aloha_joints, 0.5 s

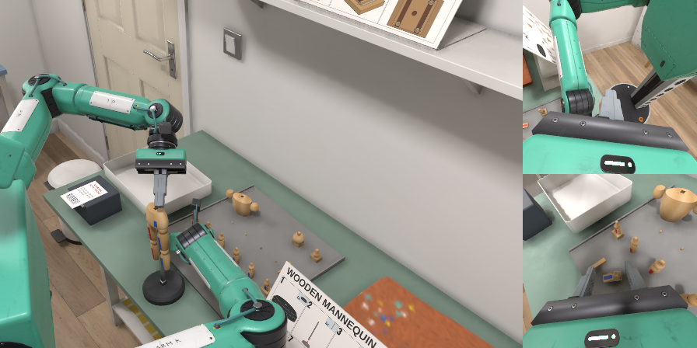R joints 82 -5 -107 87 -119 29 29, 489 310 842, 13 73 -68, 98 -18 0, 55. L joints 100 74 -91 124 -34 69 -67, 396 201 1089, -28 -77 -57, -94 34 0, 0. Torso joints 588. Base. Camera 247 -639 1795, 34 73 -60, 92 -39 5
[1.753, 1.286, -1.592, 2.156, -0.589, 1.210, -1.168, 0.00, 1.439, -0.081, -1.861, 1.519, -2.070, 0.499, 0.500, 0.50, 0.588, 0.000, 0.000, 0.000]

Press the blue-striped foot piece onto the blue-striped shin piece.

[1.748, 1.287, -1.594, 2.158, -0.593, 1.207, -1.172, 0.00, 1.379, -0.095, -1.900, 1.467, -2.105, 0.454, 0.482, 0.50, 0.591, 0.000, 0.000, 0.000]
